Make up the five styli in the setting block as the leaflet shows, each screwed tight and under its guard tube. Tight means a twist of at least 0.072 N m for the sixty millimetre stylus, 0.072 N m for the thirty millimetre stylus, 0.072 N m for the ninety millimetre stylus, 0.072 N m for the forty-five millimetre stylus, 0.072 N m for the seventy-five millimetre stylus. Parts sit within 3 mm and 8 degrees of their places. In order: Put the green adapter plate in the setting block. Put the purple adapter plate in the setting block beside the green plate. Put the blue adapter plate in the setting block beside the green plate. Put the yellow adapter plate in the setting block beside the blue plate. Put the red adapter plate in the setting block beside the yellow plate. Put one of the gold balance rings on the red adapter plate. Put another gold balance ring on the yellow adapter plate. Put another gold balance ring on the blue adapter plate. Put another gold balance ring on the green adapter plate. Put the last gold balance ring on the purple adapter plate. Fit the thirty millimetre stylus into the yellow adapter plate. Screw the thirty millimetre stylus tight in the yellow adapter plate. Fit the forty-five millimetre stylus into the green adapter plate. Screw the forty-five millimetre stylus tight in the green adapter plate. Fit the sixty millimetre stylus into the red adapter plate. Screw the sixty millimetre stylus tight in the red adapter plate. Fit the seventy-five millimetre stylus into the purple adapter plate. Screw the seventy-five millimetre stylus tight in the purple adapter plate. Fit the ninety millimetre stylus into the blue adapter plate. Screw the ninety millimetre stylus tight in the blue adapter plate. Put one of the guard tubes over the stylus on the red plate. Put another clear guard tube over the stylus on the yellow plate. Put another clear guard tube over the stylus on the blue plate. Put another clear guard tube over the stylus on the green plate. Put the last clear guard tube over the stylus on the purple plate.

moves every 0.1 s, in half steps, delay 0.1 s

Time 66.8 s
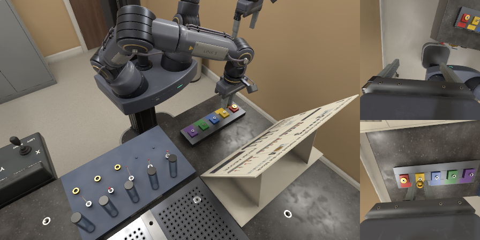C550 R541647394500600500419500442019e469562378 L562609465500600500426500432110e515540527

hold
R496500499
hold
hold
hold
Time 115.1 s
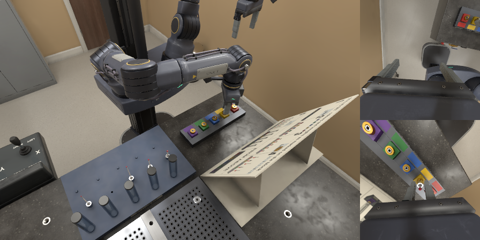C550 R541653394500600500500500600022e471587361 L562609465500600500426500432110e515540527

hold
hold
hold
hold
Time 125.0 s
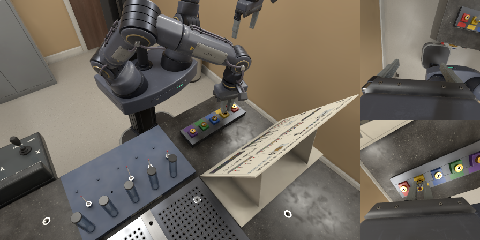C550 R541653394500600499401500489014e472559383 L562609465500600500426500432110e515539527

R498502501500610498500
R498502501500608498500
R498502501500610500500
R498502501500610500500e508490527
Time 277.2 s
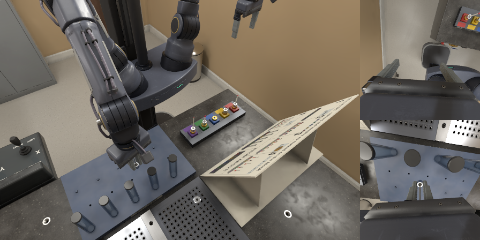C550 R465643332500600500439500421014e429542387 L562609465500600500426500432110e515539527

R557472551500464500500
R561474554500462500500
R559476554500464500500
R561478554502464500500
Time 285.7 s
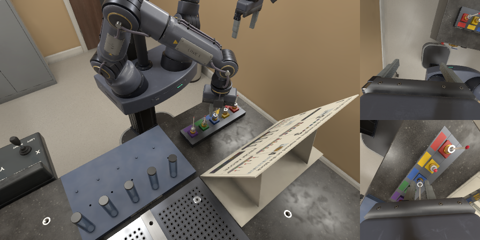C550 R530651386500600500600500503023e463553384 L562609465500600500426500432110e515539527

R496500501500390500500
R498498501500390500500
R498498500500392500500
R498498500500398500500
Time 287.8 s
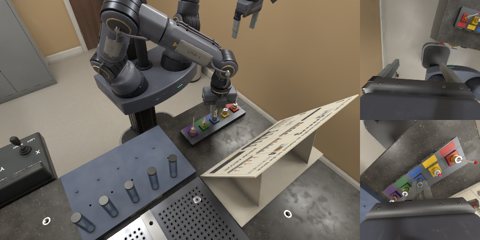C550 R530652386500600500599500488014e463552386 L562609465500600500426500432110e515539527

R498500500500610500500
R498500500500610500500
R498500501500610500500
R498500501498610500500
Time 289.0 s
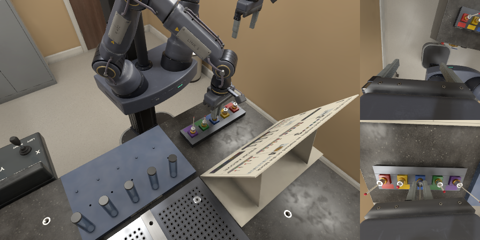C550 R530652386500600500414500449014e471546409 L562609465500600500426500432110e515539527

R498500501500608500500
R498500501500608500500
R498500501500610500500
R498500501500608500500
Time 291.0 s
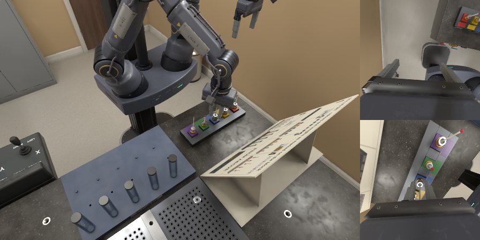C550 R530652386500600499402500522023e473547415 L562609465500600500426500432110e515539527

R498498500502392500500
R498500500500394500500
R498500501500392500500
R498498501500392500500
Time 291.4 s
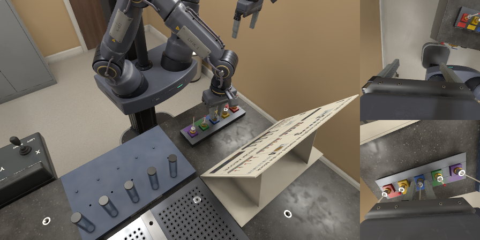C550 R530652386500600500418500443023e470547406 L562609465500600500426500432110e515539527

R498498500500392500500
R496498499500390500500
R498498501500390500500
R498500501500392500500
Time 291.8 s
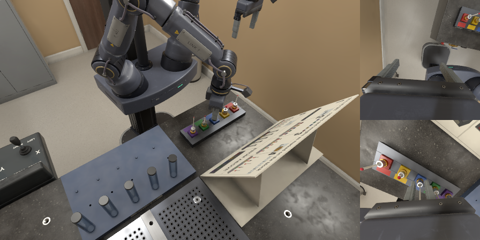C550 R530652386500600500487500401023e467548398 L562609465500600500426500432110e515539527

R498500500500392500500
R498498500500392500500
R498498501500392500500
R498498501500390500500
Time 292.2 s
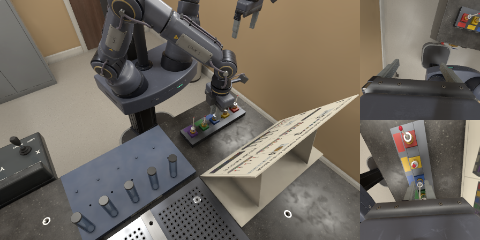C550 R530652386500600500565500424023e464550390 L562609465500600500426500432110e515539527

R498500501500392500500e492510473
R498500500500388500500
R498498500500392500500
R498498500500392500500
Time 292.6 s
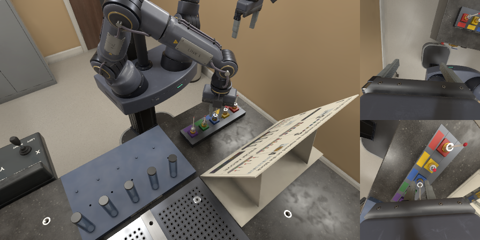C550 R530652386500600500600500496023e463553384 L562609465500600500426500432110e515539527

R498500501500390500500
R498500501500392500500
R496498499500392500500
R498498500500396500500
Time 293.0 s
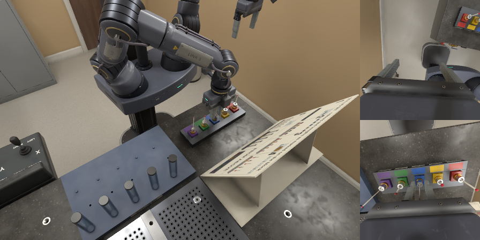C550 R530652386500600499570500571023e461557377 L562609465500600500426500432110e515539527

R498498501500438500500
R498498501500480500500
hold
R498500500500500500477
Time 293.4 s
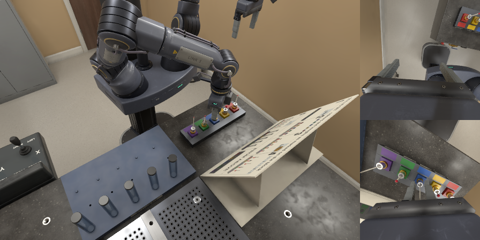C550 R530652386500600499538501592023e460558375 L562609465500600500426500432110e515539527

hold
hold
hold
hold
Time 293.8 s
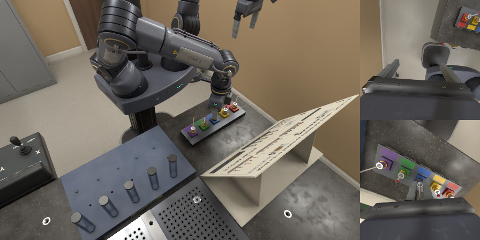C550 R530652386500600499538501592014e461558375 L562609465500600500426500432110e515539527

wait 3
R498498501500546498500
R498498501500592498500
R500498502500608500500
R500498500500612500500
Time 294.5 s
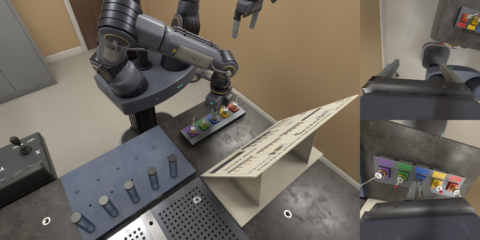C550 R530652386500600500574500567014e461555379 L562609465500600500426500432110e515539527

R498498500500608500500
R498498500500608500500
R498498501500610500500
R498500501500608500500
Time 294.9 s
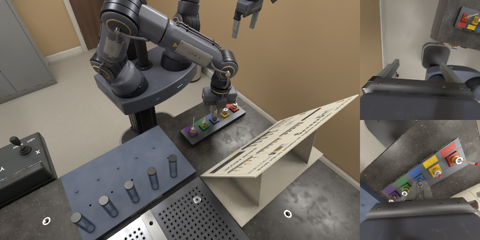C550 R530652386500600500600500490014e463552385 L562609465500600500426500432110e515539527

R498500501500608500500e511486538
R498498500500612500500
R498498500500612500500
R498498500500608500500
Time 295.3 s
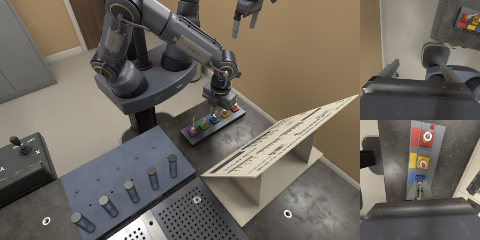C550 R530652386500600500560500420014e465549393 L562609465500600500426500432110e515540527

R498500500500608500500
R496500501500608500500
R496500501500608502500
R498500501500610502500
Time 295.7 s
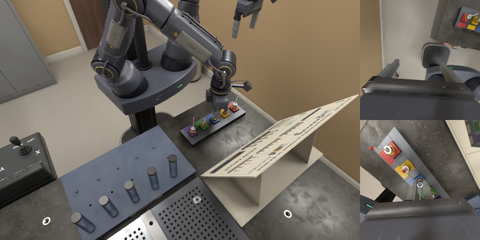C550 R530652386501600500481500402014e468547400 L562609465500600500426500432110e515540527

R498500501500608500500
R498500501500608500500
R498500500500610500500
R498500500500610500500
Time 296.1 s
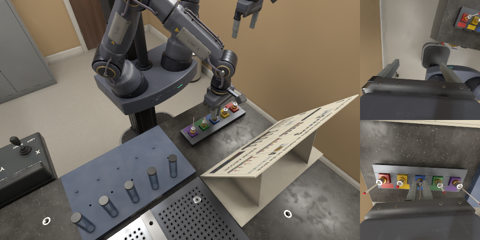C550 R530652386500600500414500448014e471547408 L562609465500600500426500432110e515540527

R498500501500608500500
R498500501498608500500
R498500501498610500500
R498500500500608500500e521508547
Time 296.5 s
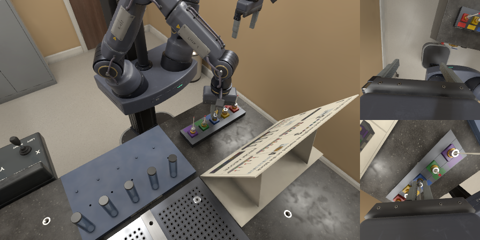C550 R530652386500600500404500528014e474547417 L562609465500600500426500432110e515540527

R498500500500608500500
R498500501500612500500
R498500501500610500500
R498500500500600500510
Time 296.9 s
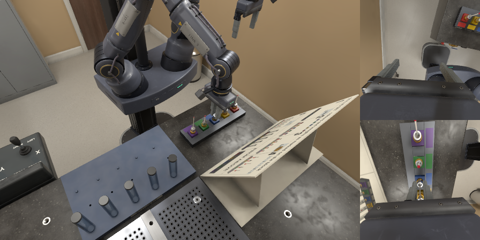C550 R530652386500600500456500590014e479550427 L562609465500600500426500432110e515540527

R498500500498564500509
hold
R498500500500502500500
hold
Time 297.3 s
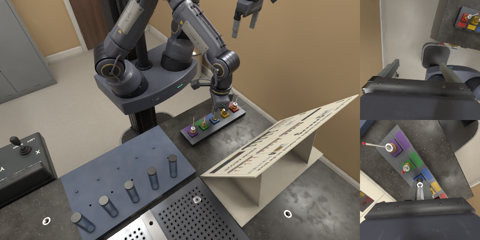C550 R530652386500600500493500600018e481551430 L562609465500600500426500432110e515539527

hold
R496498501500492498500
R496498501500454498500
R496498499500412500500
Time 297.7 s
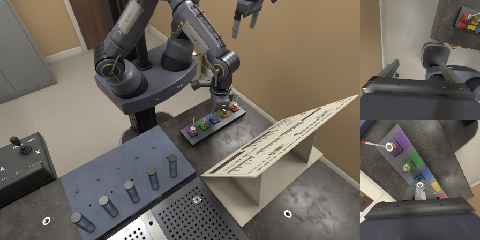C550 R530652386500600500486500599023e479550428 L562609465500600500426500432110e515540527

R498498500500394500500
R498498500500392500500
R498498500500390500500
R498498500500390500500
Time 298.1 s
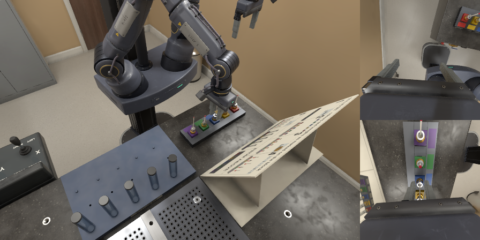C550 R530652386500600500420500561023e475548419 L562609465500600500426500432110e515540527

R498498501500388500500
R498500501500392500500
R498498500500390500500
R498498500500392500500
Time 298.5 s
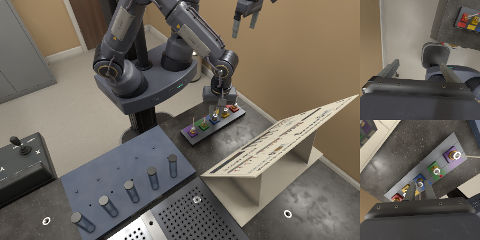C550 R530652386500600500402500481023e472547410 L562609465500600500426500432110e515540527

R498498500500392500500
R496500501500392500500
R496498501502390500500
R498498501502392500500
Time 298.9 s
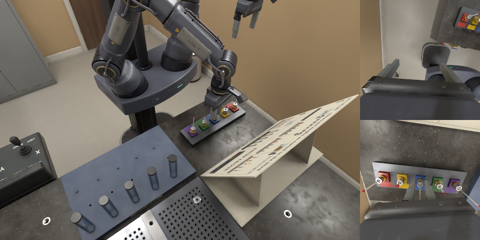C550 R530652386500600500447500415023e468547401 L562609465500600500426500432110e515540527

R498498500500388500500e491506471
R498500500500390500500
R498500501500392500500
R498498500500392500500
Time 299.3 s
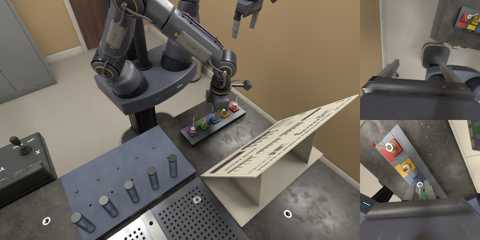C550 R530652386500600500528500404023e466549394 L562609465500600500426500432110e515540527

R498498500500392500500
R498498501500392500500
R498500501500392500500
R498500501500392500500
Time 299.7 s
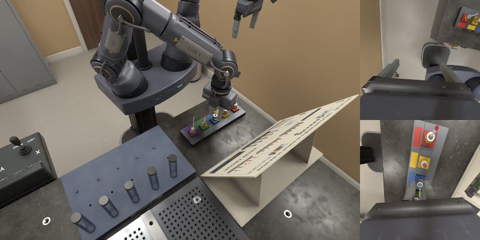C550 R530652386500600500590500455023e464551387 L562609465500600500426500432110e515540527

R498500500500390498500
R498498500500390500500
R498498501500392500500
R498498501500390500500
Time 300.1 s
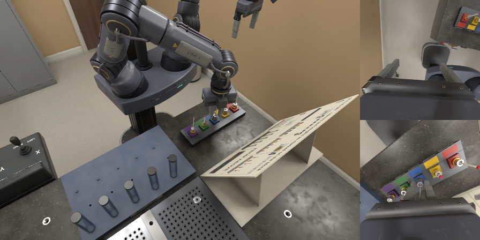C550 R530652386500600500593500536023e462555380 L562609465500600500426500432110e515540527

R496500499500390500500
R498500500500396500500
R498498501500438500500
R498498501500476500500
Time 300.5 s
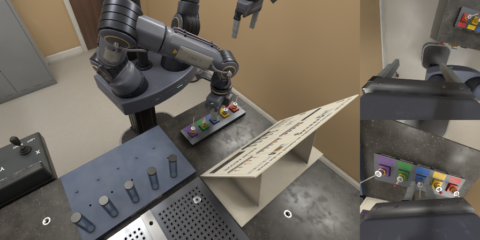C550 R530652386500600500542500591023e460558375 L562609465500600500426500432110e515540527

hold
R500498500500502500477
R500498500
hold
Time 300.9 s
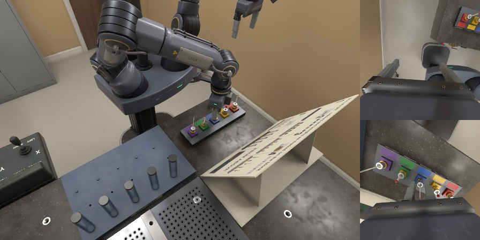C550 R530652386500600500538501592023e461558375 L562609465500600500426500432110e515540527

hold
hold
hold
R498500501500546498500
R498500501500592498500
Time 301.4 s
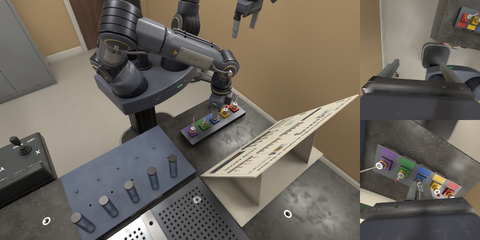C550 R530652386500600500542500591014e461558376 L562609465500600500426500432110e515540527

R498500501500610500500
R498500501500610500500
R498500500500610500500
R498500500500610500500
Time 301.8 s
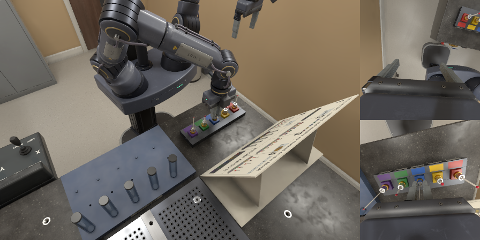C550 R530652386500600500595500531014e462554382 L562609465500600500426500432110e515540527

R498500500500608500500
R498500501500610500500
R498500501500612500500e511484538
R498500501500610500500
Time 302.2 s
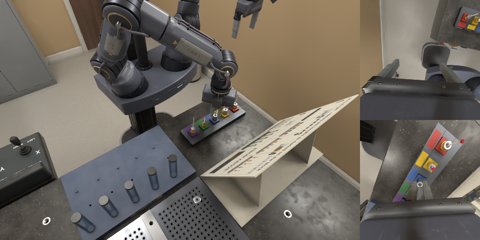C550 R530652386500600500587500451014e464550389 L562609465500600500426500432110e515540527

R498500501500610500500
R498500500500610500500
R498500500500608500500
R498500500500608500500
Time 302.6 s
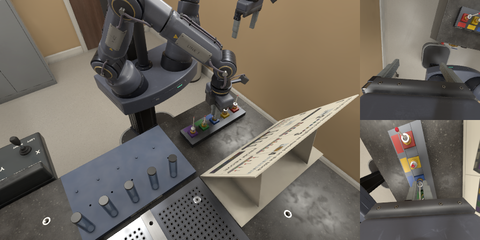C550 R530652386500600500522500403014e466548396 L562609465500600500426500432110e515540527

R498500500500608500500
R498500500500608500500
R498500500500612500500
R498500501500612500500
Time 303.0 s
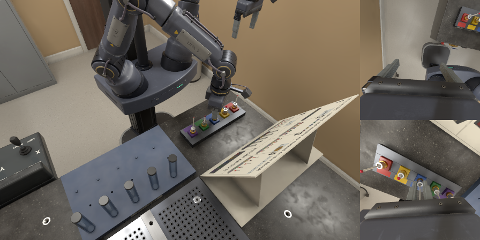C550 R530652386500600500444500417014e469547404 L562609465500600500426500432110e515540527

R498500501500610500500
R498500500500610500500
R498500500500608500500
R498500500498610500500e521504548
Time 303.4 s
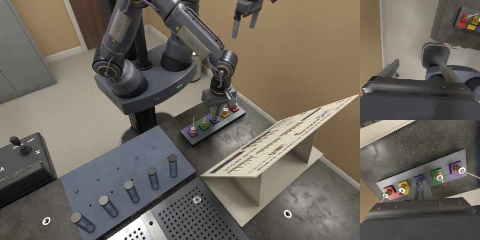C550 R530652386500600501401500487014e472547412 L562609465500600500426500432110e515540527

R498500500498608500500
R498500500500608500500
R498500500500608500500
R498500500498608500500
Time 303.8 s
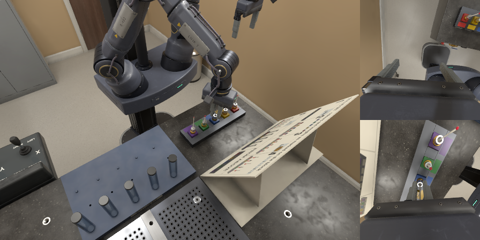C550 R530652386500600501423500564014e477548421 L562609465500600500426500432110e515539527

R498502501498610500500
R498500501500600500510
R498500501500562500509
hold
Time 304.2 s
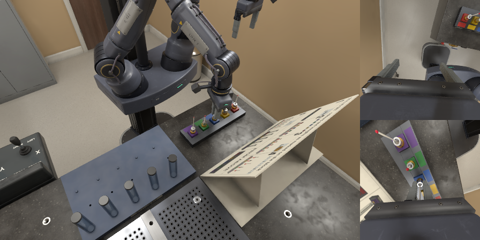C550 R530652386500600500488500599014e480551429 L562609465500600500426500432110e515539527

hold
R496500499500500500500
hold
R496498499500492500500
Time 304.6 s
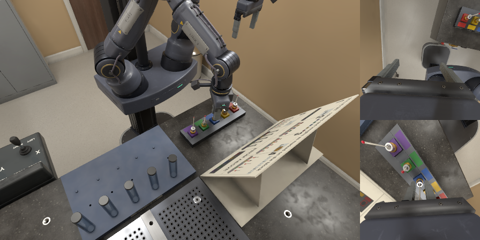C550 R530652386500600500493500600023e480551429 L562609465500600500426500432110e515540527

R498498501500454500500
R498500500500412498500
R498500500500394498500
R498498500500392500500
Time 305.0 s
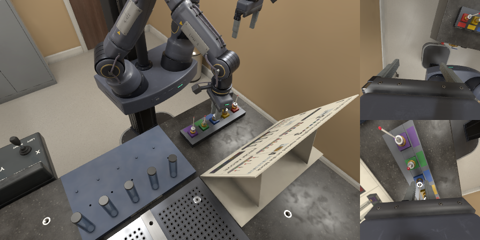C550 R530652386500600500451500587023e477549423 L562609465500600500426500432110e515540527

R498498501500390500500
R498498501500392500500
R496498499500392500500
R498498500500390500500
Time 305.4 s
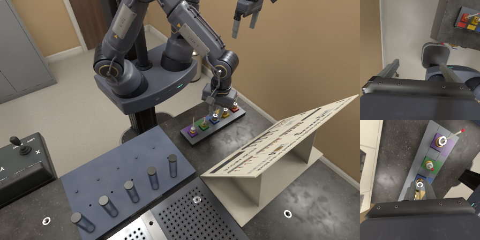C550 R530652386500600500402500522023e473547414 L562609465500600500426500432110e515540527

R498498500500390500500
R498498501500390500500
R498498501500394500500
R498500501500390500500e489504468
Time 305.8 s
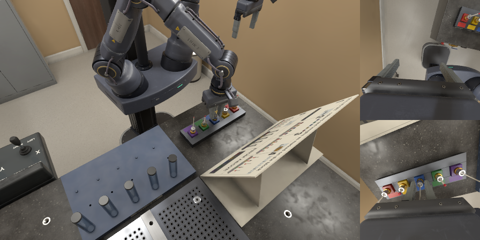C550 R530652386500600500418500443023e470547405 L562609465500600500426500432110e515540527

R498498500500390500500
R498498500500392500500
R498498500500390500500
R496500501500390500500
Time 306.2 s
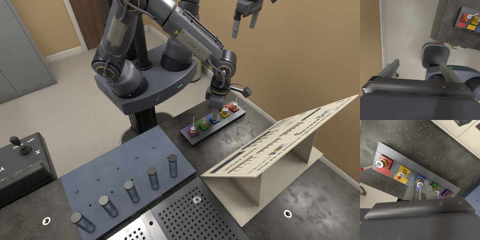C550 R530652386500600500487500401023e467548398 L562609465500600500426500432110e515540527

R498498501500392500500
R498498500500390500500
R498498500500390500500
R498500501500390500500
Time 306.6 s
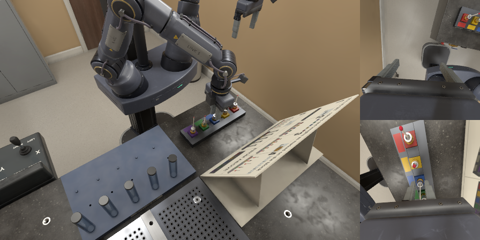C550 R530652386500600500564500423023e464550390 L562609465500600500426500432110e515540527

R498500501500390500500
R498500500500390500500
R498498500500390500500
R498498501500398500500
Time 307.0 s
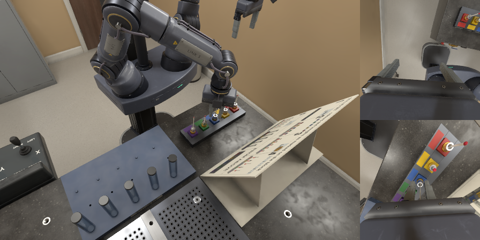C550 R530652386500600500600500494023e462553383 L562609465500600500426500432110e515540527

R498498501500434500500
hold
hold
R498500501500500500477
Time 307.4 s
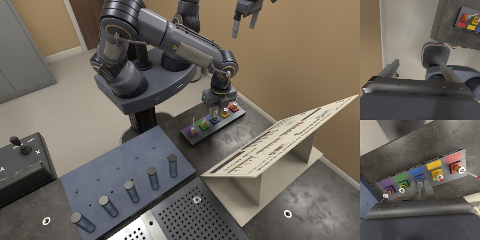C550 R530652386500600500594500534023e462555381 L562609465500600500426500432110e515540527

hold
hold
R498498500
hold
hold
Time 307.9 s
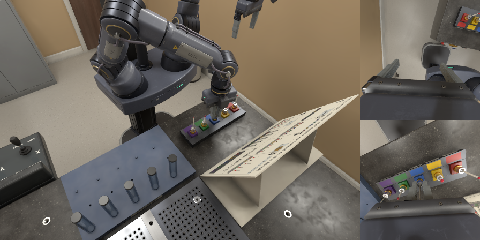C550 R530652386500600500594500534014e462555381 L562609465500600500426500432110e515540527

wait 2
R498498500500544500500
R498498500500586500500
R498498501498600500500
R498498501498602500500
